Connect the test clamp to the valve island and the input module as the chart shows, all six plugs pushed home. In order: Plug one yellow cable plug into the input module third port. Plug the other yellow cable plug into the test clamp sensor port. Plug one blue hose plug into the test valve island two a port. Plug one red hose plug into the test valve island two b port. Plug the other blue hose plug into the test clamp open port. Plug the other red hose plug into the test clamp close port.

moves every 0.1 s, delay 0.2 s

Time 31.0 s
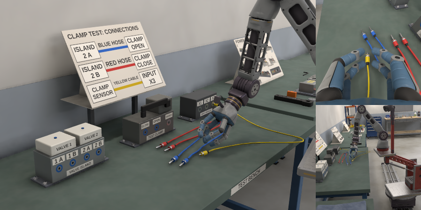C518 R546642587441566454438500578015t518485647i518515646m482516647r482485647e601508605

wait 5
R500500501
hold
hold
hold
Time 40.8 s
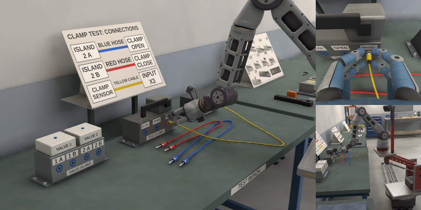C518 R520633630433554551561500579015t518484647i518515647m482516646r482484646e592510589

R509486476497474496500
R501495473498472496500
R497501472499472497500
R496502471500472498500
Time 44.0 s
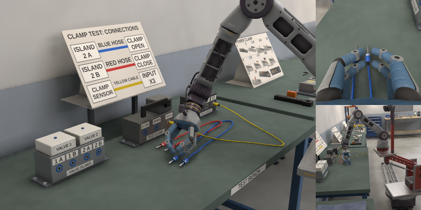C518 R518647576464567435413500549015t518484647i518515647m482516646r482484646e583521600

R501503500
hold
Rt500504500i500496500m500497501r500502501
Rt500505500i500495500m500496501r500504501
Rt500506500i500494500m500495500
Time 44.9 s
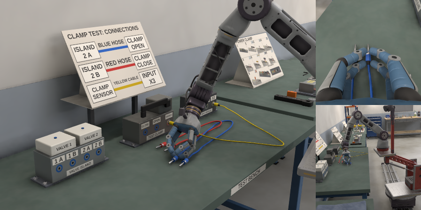C518 R518648576464567435413500549000t518492647i518508647m482510647r482487647e582522600

Rt500511495i500484492m500483492r500518492
Rt500524486i500467478m500466478r500535479
Rt500534476i500455462m500453462r500548463
Rt500535473i500453457m500451457r500550458
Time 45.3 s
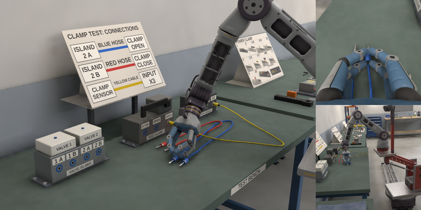C518 R518648576464567435413500549000t518495646i518506647m482508647r482489647e582522600

Ri500453458
R497494498500503500500
R494482495500508500500t500533474
R490469491500514501500
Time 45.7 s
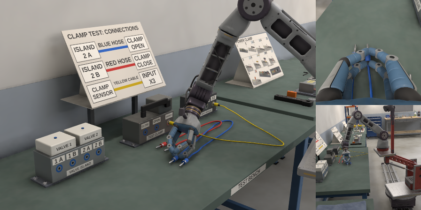C518 R518648576463567436413500550000t518497645i518506646m482507647r482490647e583522600

R486462488500519501500t500533475
R481465483500523500500
R477473479500525500500
R475484475499526500500
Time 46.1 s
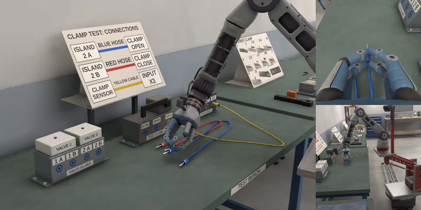C518 R513635572450567445426500568000t518497645i518506646m482507647r482490647e591510590

R474493474500526500500
R475499474500524500500
R476500475500522501500
R478501478500520501500
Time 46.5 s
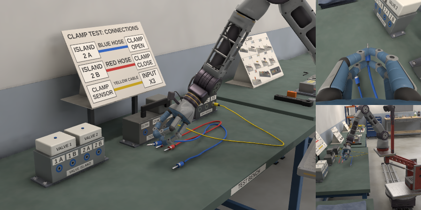C518 R501630562434567467456500590000t518497645i518506646m482507647r482490647e593507576

R480501479500519500500
R481501481500517500500
R482501482500516500500
R483501483500516500500
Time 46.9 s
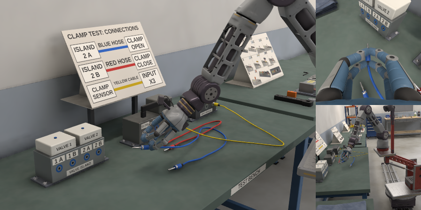C518 R492630554427567487483500599000t518497645i518506646m482507647r482490647e590509564

R483500483500515500500
R483500484500515500500
R483500484500516500500
R483501482500517500500
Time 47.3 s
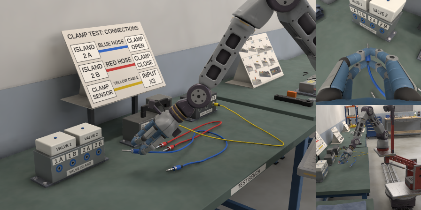C518 R485630547426567503505500600000t518497645i518506646m482507647r482490647e587513555

R480502481500518500500
R477503481500521500500
R475507484500523500500
R473512489500524500500
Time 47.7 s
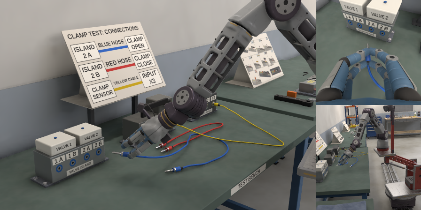C518 R476631540429567522529500596000t518497645i518506646m482508647r482490647e582521545

R475515495500522500500
R480514499500517500500
R487510502500511500500
hold
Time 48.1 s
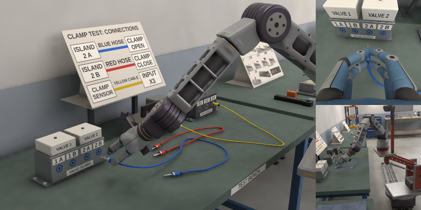C518 R466635537440567543558500581000t518497645i518506646m482508647r482490647e573537537

R499501500
R500499500500500501500
R500500500
hold
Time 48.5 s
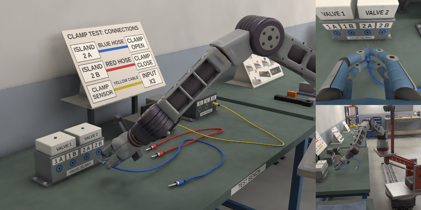C518 R464637537443567547563500577000t518497645i518506646m482508647r482490647e571540536

hold
hold
R492500506499501499500
R485501513498501498500
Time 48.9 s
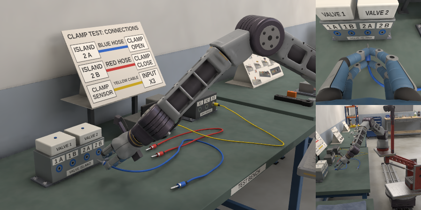C518 R464637537442567547563500577000t518497645i518506646m482508647r482490647e572540536

R480501517498501498500
R481501515498500498500
R484501512
R489500509
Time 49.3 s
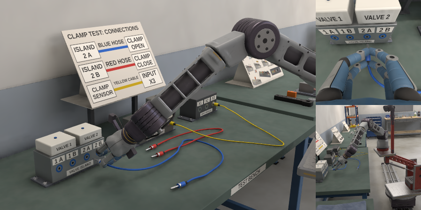C518 R458638542445569546564500577000t518497645i518506646m482508647r482490647e568544540

R493500506502501502500
R495500505503501504500
R497500501
R499499501501500501500
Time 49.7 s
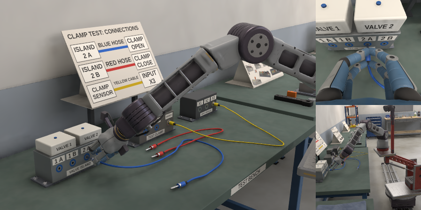C518 R454638546445569547565500576000t518497645i518506646m482508647r482490647e566547541

hold
R500500500
hold
R500500500501500501500
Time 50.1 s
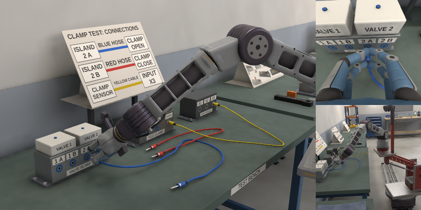C518 R453638546443567548565500576000t518497645i518506646m482508647r482490647e566547541

R498500502503500503500
R495500504505500506500
R493500506506500507500
R492499507506500507500
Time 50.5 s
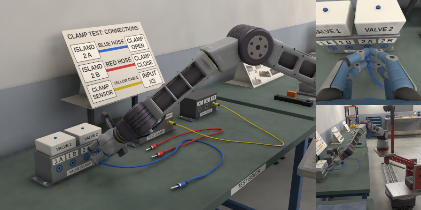C518 R453638547442564549565500576000t518497645i518506646m482508647r482490647e566548540

R492499507504500505500
R490499509
R488499510
R487500511
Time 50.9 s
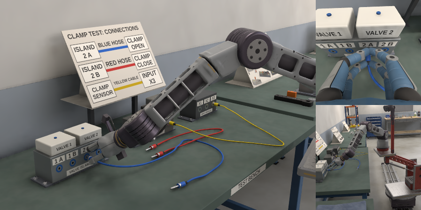C518 R451638548437557553564500577000t518497645i518506646m482508647r482490647e565549539

hold
hold
hold
R498500502
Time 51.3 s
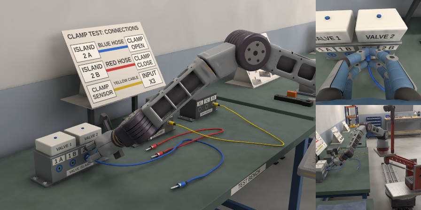C518 R449638549437557553564500577000t518497645i518506646m482508647r482490647e564551541

R502500499
R502500499
hold
R501500500
hold
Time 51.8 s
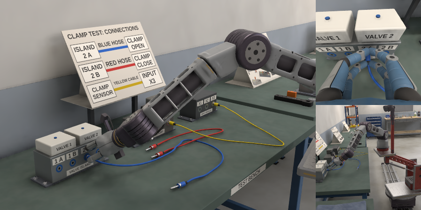C518 R449638549437556553564500577000t518497645i518506646m482507647r482490647e565550540

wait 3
Rt500530478i500456463m500455463r500546464
Rt500515490i500474483m500472482r500529482
Rt500495499i500499497m500498496r500505496
Rt500488501i500510500m500508500r500495500
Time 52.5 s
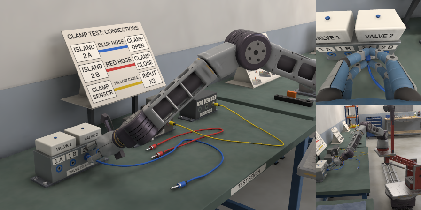C518 R449638549437556553564500577000t518497645i518506646m482507647r482490647e565550540

Ri500510501m500508500r500494500
Rm500508501r500494501
Rm500503500r500497500
Rr500499500
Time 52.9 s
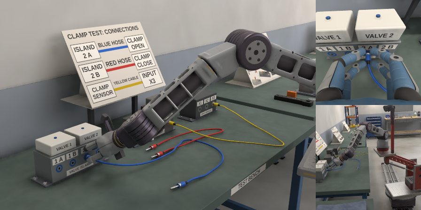C518 R450638549437556553564500577012t518485646i518513646m482514646r482486646e565550540

Rm500499500r500501500
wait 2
R505489496499499500500
R511479492499496499500
R520472494498488498500
R526477502498481496500
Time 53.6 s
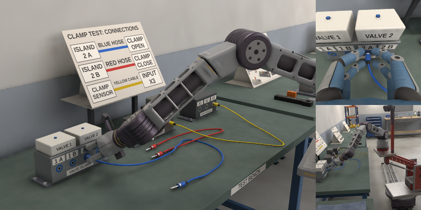C518 R451635548436556552563500577015t518484646i518515646m482516647r482485647e567545540

R528485517498478497500
R526497529499479498500
R525502534500481498500
R522502530500484498500
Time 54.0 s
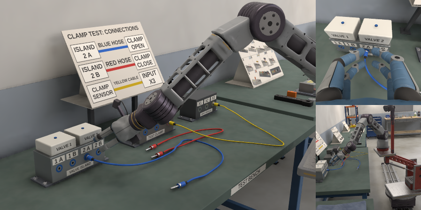C518 R461627551427560533541500591015t518484646i518515646m482516647r482485647e577525550

R520502527499485498500
R518502525499486499500
R517502525500487499500
R516502524500487499500
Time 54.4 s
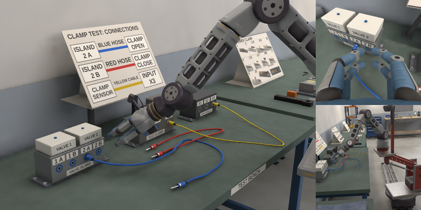C518 R470628563422561514518500598015t518484646i518515646m482516647r482485647e582517562

R516501524500486499500
R517501524500486499500
R518501525500486499500
R519501526501485499500
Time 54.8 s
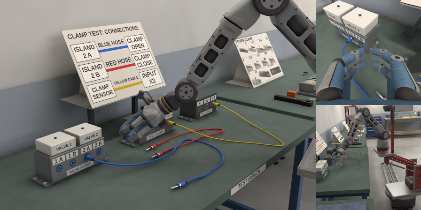C518 R477628572422562499499500600015t518484646i518515646m482516647r482485647e585514573

R519501528501484499500
R522503531500482499500
R525505535500479499500
R527511536500478498500
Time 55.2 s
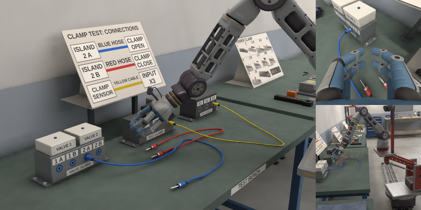C518 R485629583424563483478499598015t518484646i518515646m482516647r482485647e588512586

R524520534501479498500
R520527528501481499500
R514529519500486500500
R509524511500491500500
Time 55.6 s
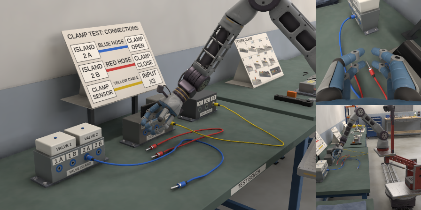C518 R496635597434565462450500587015t518484646i518515646m482516647r482485647e587518601

R503512505500495500500
hold
hold
R500500499
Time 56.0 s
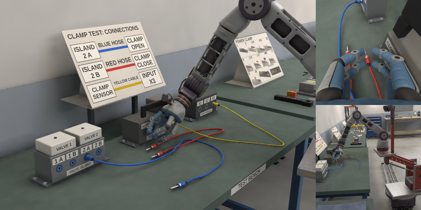C518 R499642601439565454440500580015t518484646i518515646m482516647r482485647e585523607

hold
hold
R499508499500501500500
R499515499500502500500
R500517499500502500500
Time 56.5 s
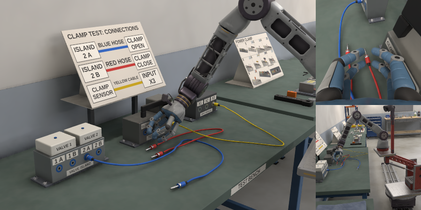C518 R499642601439565455440500580015t518484646i518515646m482516647r482485647e584523607

R501512500
R500507500
hold
Rt500501500i500499500m500498500r500502500
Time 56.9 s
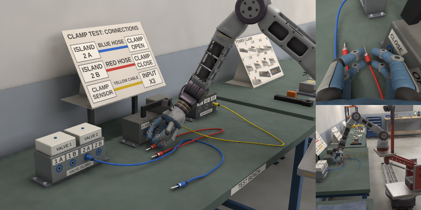C518 R499648601438565456442500581015t518484646i518515646m482516647r482485647e582526607

Rt500505500i500496500m500495500r500505500
hold
Rt500505500i500495500m500495500r500505500
Rt500505500i500495500m500495500r500505500
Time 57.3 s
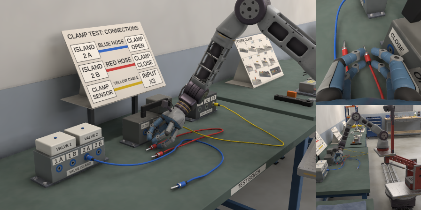C518 R499648601438565456442500581008t518488646i518512646m482512647r482487647e582526607

Rt500505500i500495500m500494500r500506500
Rt500505500i500495500m500499499r500501499
Rt500505500i500495500m500500499r500501499
Rt500505500i500494500
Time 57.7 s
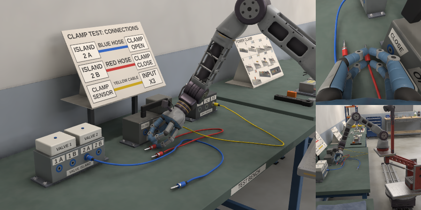C518 R499648601438565456442500581000t518494647i518508647m482510648r482489648e582526607

Rt500506499i500493499
Rt500506497i500491496m500493498r500507498
Rt500518490i500474485m500476488r500524488
Rt500530480i500458469m500460474r500540474
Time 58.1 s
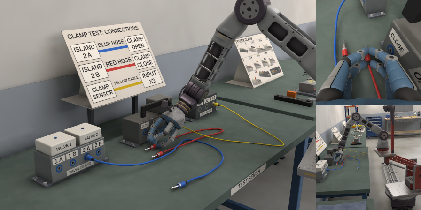C518 R499648601438565456442500581000t518495648i518507649m482510647r482489647e582526607

Rt500537471i500451454m500452460r500548460
Rm500453460
Ri500451455
R499497499500501500500
R498485496500504500500t500535473
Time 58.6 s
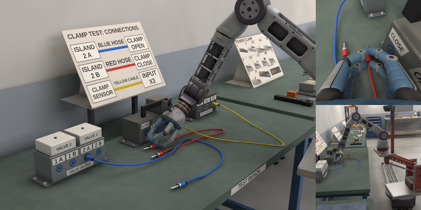C518 R499648601438565456442500581000t518498646i518506648m482508646r482490646e582526607

R497471493500507500500
R496461491500509500500
R494458487500511500500
R492457480500514500500
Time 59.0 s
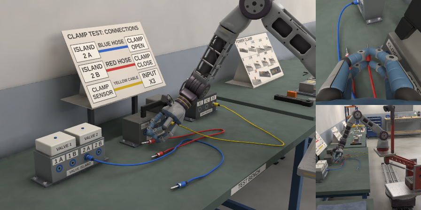C518 R498638598434565461449500586000t518498646i518506648m482508646r482490646e587518602

R490464474500517500500
R489476469500519500500
R489488466500519500500
R490496467500517500500
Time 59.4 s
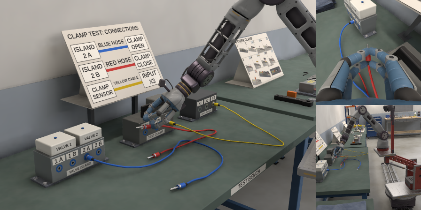C518 R493623589427565478471500596000t518498646i518506648m482508646r482490646e595507588

R491499470500516500500
R492501473500514500500
R492500475500513500500
R492501476499513500500
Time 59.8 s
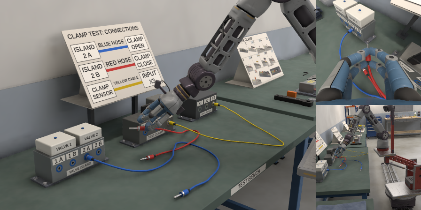C518 R490622576424565495493500600000t518498646i518506648m482508646r482490646e594506575

R492500475499513500500
R492500476500513500500
R492500475500514500500
R491501474500514500500
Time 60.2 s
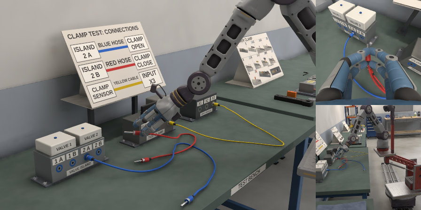C518 R486623566424565509512500599000t518498646i518506648m482508646r482490646e592508565

R491501472500515500500
R489502470500517500500
R486508467500520500500
R482516468500522500500
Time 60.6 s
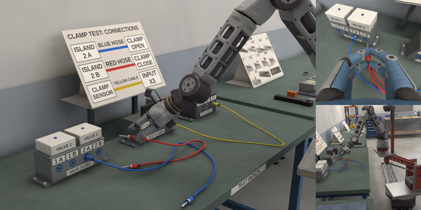C518 R482623555428565525533500594000t518498646i518506648m482508646r482490646e589512554

R482524478500520500500
R482529491500517500500
R484527500500512500500
R488522502500508500500
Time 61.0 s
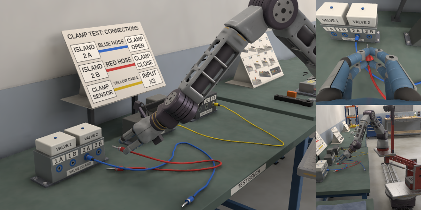C518 R475632547438565544558500581000t518498646i518506648m482508646r482490646e579526542

R494512502
hold
R500500501
hold
